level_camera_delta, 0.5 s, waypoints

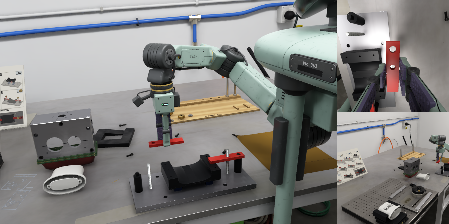R -32 388 822, 0 100 0, -16 0 99, 24. Base. Camera 516, -2 35 94, 100 6 0

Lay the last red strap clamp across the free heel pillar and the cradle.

R456502406499491500490 B500500500
